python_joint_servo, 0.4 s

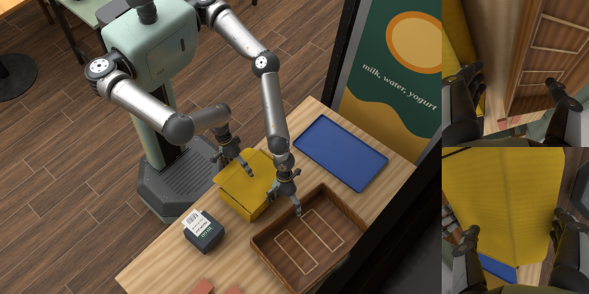R joints 94 0 -128 108 -58 -30 15, 468 -3 89, 41 0 -91, -91 -1 -41, 126, tips 0 -74 145, 23 73 146, 0 73 146, -23 72 146. L joints 86 -2 -125 46 -43 12 -31, 721 -2 98, 27 -17 -95, 96 1 27, 109, tips 0 64 145, 23 -62 147, 0 -63 147, -23 -63 147. Torso joints 794. Base. Camera 1070 -594 1646, -40 34 -85, 71 70 -5
right.servo_j([1.649, -0.006, -2.243, 1.879, -1.017, -0.529, 0.270])
right.gripper.move(0.126)
right.move_thumb(0.000, -0.074, 0.145)
right.move_index(0.023, 0.073, 0.146)
right.move_middle(0.000, 0.073, 0.146)
right.move_ring(-0.023, 0.072, 0.146)
left.servo_j([1.507, -0.034, -2.184, 0.810, -0.749, 0.213, -0.544])
left.gripper.move(0.109)
left.move_thumb(0.000, 0.064, 0.145)
left.move_index(0.023, -0.062, 0.147)
left.move_middle(0.000, -0.063, 0.147)
left.move_ring(-0.023, -0.063, 0.147)
torso.move(0.794)
base.move(0.000, 0.000, 0.000)

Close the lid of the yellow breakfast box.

right.servo_j([1.544, -0.035, -2.240, 1.903, -1.125, -0.718, 0.377])
right.move_ring(-0.023, 0.073, 0.146)
left.servo_j([1.506, -0.031, -2.182, 0.816, -0.745, 0.206, -0.541])
left.gripper.move(0.110)
left.move_index(0.023, -0.065, 0.146)
